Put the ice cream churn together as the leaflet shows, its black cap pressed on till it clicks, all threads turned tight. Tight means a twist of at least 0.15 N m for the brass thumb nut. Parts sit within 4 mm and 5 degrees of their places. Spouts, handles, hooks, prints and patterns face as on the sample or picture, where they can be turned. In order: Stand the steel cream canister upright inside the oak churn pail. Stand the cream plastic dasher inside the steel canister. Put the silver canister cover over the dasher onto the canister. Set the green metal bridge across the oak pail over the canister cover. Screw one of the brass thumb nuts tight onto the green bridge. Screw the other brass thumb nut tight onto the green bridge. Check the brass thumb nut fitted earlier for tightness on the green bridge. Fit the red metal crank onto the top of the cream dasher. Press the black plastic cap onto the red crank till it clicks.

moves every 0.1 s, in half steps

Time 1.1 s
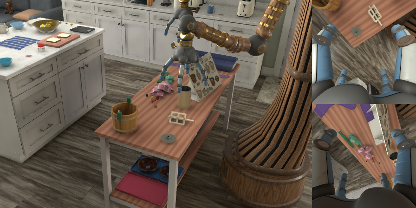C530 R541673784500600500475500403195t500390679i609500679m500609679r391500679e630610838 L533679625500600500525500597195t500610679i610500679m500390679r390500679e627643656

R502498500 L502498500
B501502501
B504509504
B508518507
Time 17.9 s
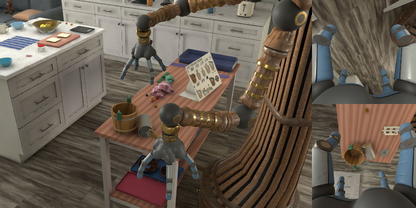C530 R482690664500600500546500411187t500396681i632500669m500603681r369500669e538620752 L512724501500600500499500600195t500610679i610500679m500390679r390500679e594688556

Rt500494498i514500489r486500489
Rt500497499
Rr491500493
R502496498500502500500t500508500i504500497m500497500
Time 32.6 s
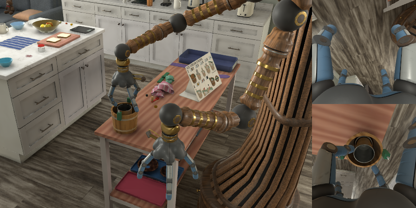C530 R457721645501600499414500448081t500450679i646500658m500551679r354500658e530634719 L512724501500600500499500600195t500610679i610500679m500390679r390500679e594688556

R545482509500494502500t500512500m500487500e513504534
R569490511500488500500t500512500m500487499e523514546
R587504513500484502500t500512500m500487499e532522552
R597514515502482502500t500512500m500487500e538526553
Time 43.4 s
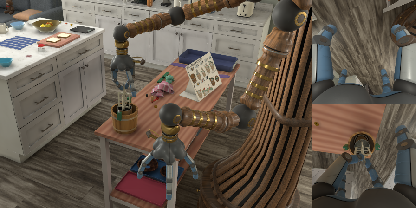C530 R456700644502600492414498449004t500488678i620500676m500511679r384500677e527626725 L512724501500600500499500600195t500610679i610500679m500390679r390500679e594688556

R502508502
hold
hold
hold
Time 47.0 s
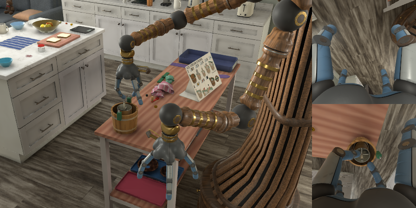C530 R465711641502600492414498449039t500471678i637500665m500529679r358500661e531632726 L512724501500600500499500600195t500610679i610500679m500390679r390500679e594688556

R591506463504500499500i506500495e516524504
R595514460504500501500i505500496r498500498e516528500
R595522460504500501500i505500496e517530495
R593528462i505500496e516532490
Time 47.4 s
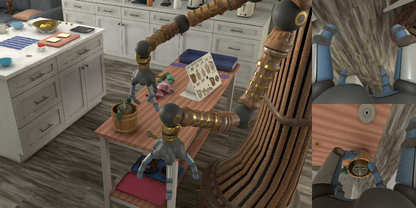C530 R485715632501600495414498449039t500470678i642500661m500530679r356500660e535638727 L512724501500600500499500600195t500610679i610500679m500390679r390500679e594688556

R591534463504500501500i504500496r497500497e516532486
R590540465504500501500i503500497e517534482
R586546465i503500497e518536478
R582554468502500498500i505500496
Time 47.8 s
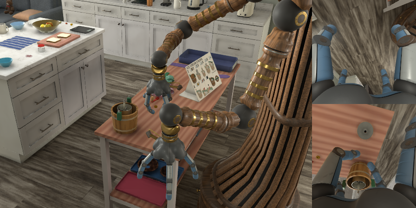C530 R504724624500600498414499449039t500470678i643500660m500530679r356500660e539645724 L512724501500600500499500600195t500610679i610500679m500390679r390500679e594688556

R575564471502500500500
R565570474502500500500i503500497
R549572481e520532477
R532568489e515524480
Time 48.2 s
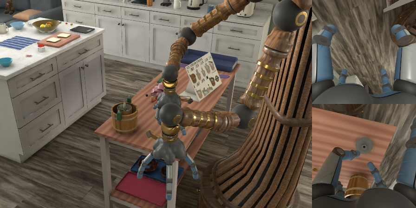C530 R517740619500600500414500449039t500470678i646500657m500530679r356500660e544654719 L512724501500600500499500600195t500610679i610500679m500390679r390500679e594688556

R517552495
R508532499
R502512502
hold
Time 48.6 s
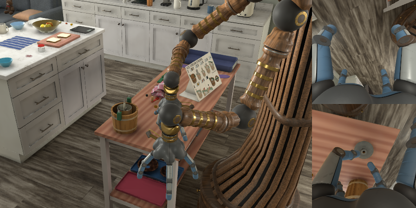C530 R518746618500600499414500449039t500470678i646500657m500530679r356500660e546657717 L512724501500600500499500600195t500610679i610500679m500390679r390500679e594688556

R502500502
hold
hold
hold
hold
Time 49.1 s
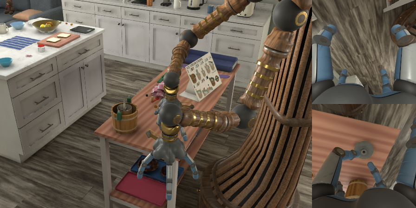C530 R518747618500600499414500449039t500470678i646500657m500530679r356500660e546657717 L512724501500600500499500600195t500610679i610500679m500390679r390500679e594688556

R502514500
R502532500502500502500
R502546500
R500550502
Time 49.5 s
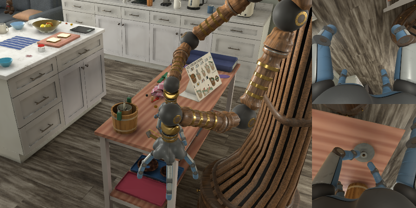C530 R518754618500600500414500449039t500470678i646500657m500530679r356500660e548659715 L512724501500600500499500600195t500610679i610500679m500390679r390500679e594688556

R502542502e504508488
R504530503
R502514502
hold
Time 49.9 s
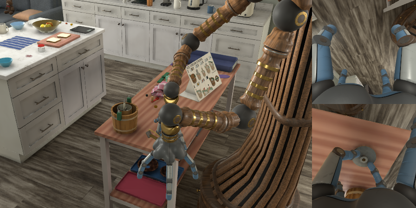C530 R518760618500600500414500449039t500470678i646500657m500530679r356500660e549661714 L512724501500600500499500600195t500610679i610500679m500390679r390500679e594688556

hold
Rt500502500m500498500r498500498
R500498500t500507500m500492500
Rt500511500m500488500
Rt500511500m500488500
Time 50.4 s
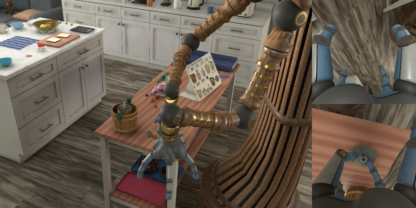C530 R518760618500600500414500449024t500478679i646500657m500522679r357500661e549661714 L512724501500600500499500600195t500610679i610500679m500390679r390500679e594688556

Rt500506500m500494499
Rt500502498i498500502m500496497r498500498
Rt500505495i493500506m500490493r501500501
Rt500508494m500486491r506500504
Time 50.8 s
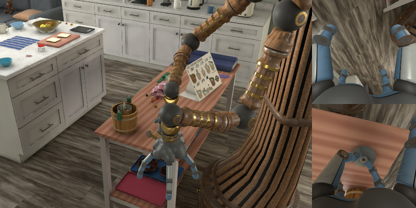C530 R518760618500600500414500449020t500479678i643500660m500519678r359500662e549661714 L512724501500600500499500600195t500610679i610500679m500390679r390500679e594688556

Ri492500506m500488493r508500506
Rt500509496i492500506m500488494r508500506
Ri492500506r508500505
Ri492500505m499488494r508500505
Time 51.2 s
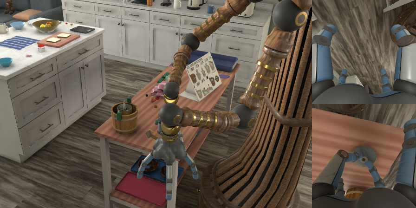C530 R518760618500600500414500449019t500480678i634500667m501519678r369500669e549661714 L512724501500600500499500600195t500610679i610500679m500390679r390500679e594688556

Ri492500505r508500505
Rt500507496i492500505m498489495r508500505
Rt500505497i492500505m499492496r508500505
R502500502t500504498i491500505m499494497r505500503
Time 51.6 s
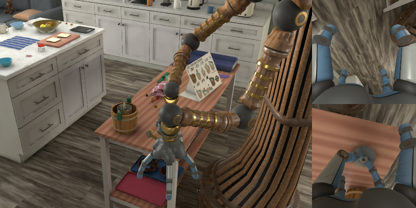C530 R518760618500600500414500449020t500480678i624500673m500519678r378500675e549661714 L512724501500600500499500600195t500610679i610500679m500390679r390500679e594688556

R502502502t500503499i494500503m499495498r501500500
R502504502t500503499i499500500m499496498r497500498
Rt500502499i504500498m499497499r496500497
Ri507500496r494500496
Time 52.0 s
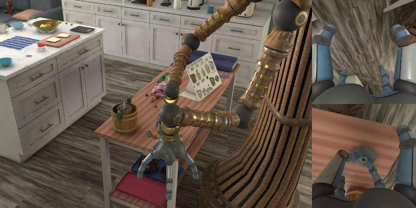C530 R518760618500600500414500449020t500480678i622500674m500520678r377500673e549661714 L512724501500600500499500600195t500610679i610500679m500390679r390500679e594688556

Ri508500495m500498499r494500496
Rt500501499i508500495r493500496
Rt500502499i507500496m500497498r493500496
R502500502t500506497i503500499m499492496r497500498
R502496500t500509496i496500503m499487494r505500503
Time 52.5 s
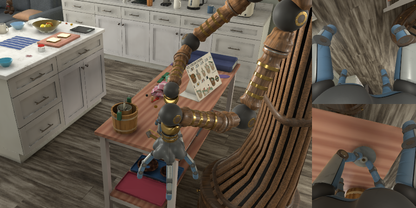C530 R518760618500600500414500449020t500480678i632500668m500520678r368500668e549661714 L512724501500600500499500600195t500610679i610500679m500390679r390500679e594688556

R502482500i492500505r508500505
R500464502m500487493r508500505
R495440505i494500503r509500505
R489420506i494500503e477470517
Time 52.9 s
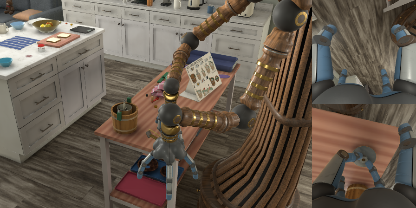C530 R517753619499600500414499449019t500480678i624500673m500519678r377500674e548659716 L512724501500600500499500600195t500610679i610500679m500390679r390500679e594688556

R476410512500498498500i494500503r505500502e469462517
R461408518t500509495i494500503m499488494r504500502e469460517
R448412522e469458517
R439418527e469456515
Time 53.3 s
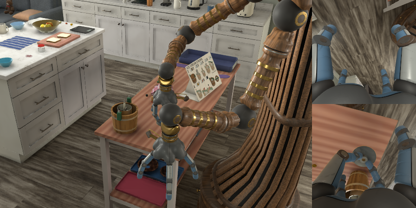C530 R509734622500600500414500449019t500480678i618500676m500519678r383500677e541651720 L512724501500600500499500600195t500610679i610500679m500390679r390500679e594688556

R432428532e472456514
R426436535e472456512
R420442536e472456510
R418448536e475458506
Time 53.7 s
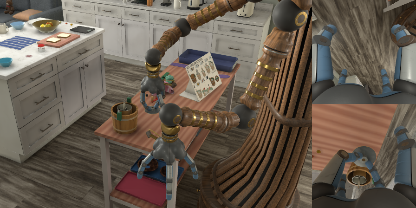C530 R495721628500600500414500449019t500481678i617500677m500519678r384500677e535641724 L512724501500600500499500600195t500610679i610500679m500390679r390500679e594688556

R415456537e476460500
R413462539e476462496
R408468542e477464492
R409476540e478466488
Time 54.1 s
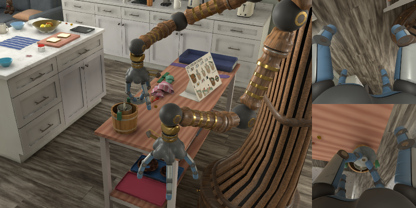C530 R473711637501600500414501449019t500481678i617500677m500519678r384500677e530633724 L512724501500600500499500600195t500610679i610500679m500390679r390500679e594688556

R417488538e480472483
R430498532500498502500
R454508523
R478514513
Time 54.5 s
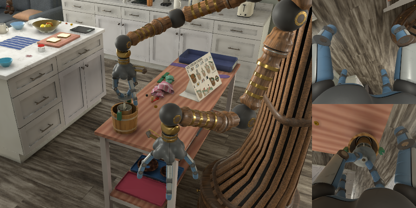C530 R457711644501600500415501448019t500481678i617500677m500519678r384500677e527628721 L512724501500600500499500600195t500610679i610500679m500390679r390500679e594688556

R493510505
hold
R504500501
hold
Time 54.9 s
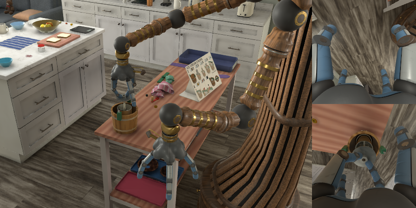C530 R456712645500600500415500448019t500481678i617500677m500519678r384500677e527629720 L512724501500600500499500600195t500610679i610500679m500390679r390500679e594688556

hold
hold
R502500502
R502502502500502500500
R502506500
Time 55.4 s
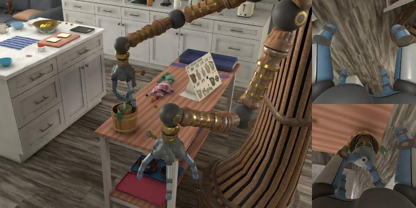C530 R456713645500600500414500448019t500481678i617500677m500519678r384500677e527629720 L512724501500600500499500600195t500610679i610500679m500390679r390500679e594688556

R502508500
R502510502
R502508502
R502508502
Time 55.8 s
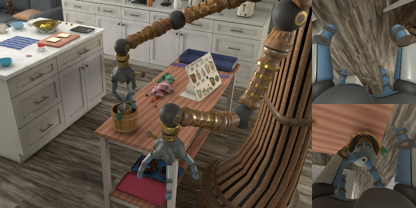C530 R456715645501600500414501449019t500481678i617500677m500519678r384500677e528630719 L512724501500600500499500600195t500610679i610500679m500390679r390500679e594688556

R502508502
R502510502
R502510500
R502508500
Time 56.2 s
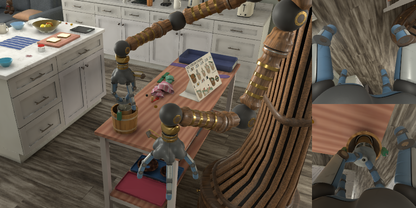C530 R456718645500600500414500449019t500481678i617500677m500519678r384500677e528631718 L512724501500600500499500600195t500610679i610500679m500390679r390500679e594688556

R504508501
R504508503
R502510502
R502510500
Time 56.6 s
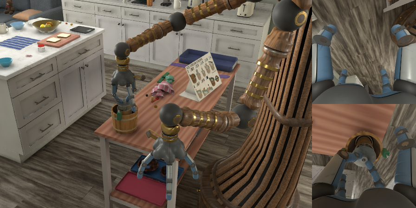C530 R456720645500600500414500449019t500481678i617500677m500519678r384500677e529632718 L512724501500600500499500600195t500610679i610500679m500390679r390500679e594688556

R502508500
R504512503i498500500m498487493r501500500
R504518503e499502494
R502498502e499500494
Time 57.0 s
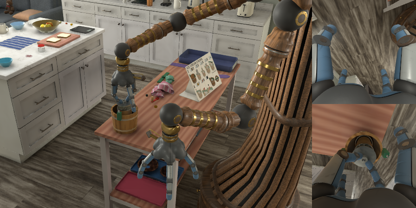C530 R456720645500600500414500448018t500481677i615500677m500519678r384500677e528632718 L512724501500600500499500600195t500610679i610500679m500390679r390500679e594688556

Rm500487493
hold
hold
hold
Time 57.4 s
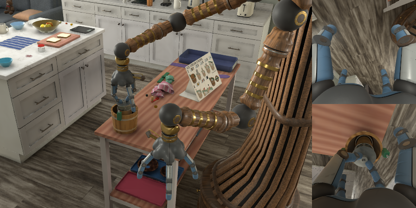C530 R456720645501600500414500449019t500481678i615500677m500519678r385500677e529633718 L512724501500600500499500600195t500610679i610500679m500390679r390500679e594687556

hold
R502500500
R500502502500500502500
R498504502
